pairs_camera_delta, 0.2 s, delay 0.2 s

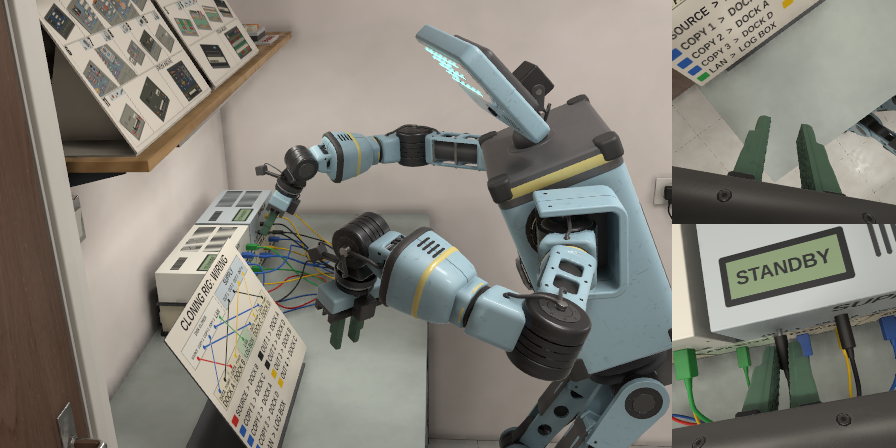R -183 13 2065, -46 80 39, 14 -37 92, 10. L 15 191 1338, -12 80 59, 82 -25 51, 26. Base. Camera 900, -5 -93 -37

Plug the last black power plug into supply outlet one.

R: position x=-16 y=+0 z=+2 rotation rx=+0.0 ry=-0.1 rz=+0.2 grip=-10 | L: position x=+0 y=+0 z=+0 | base forward=+0 left=+0 turn_left=+0.0
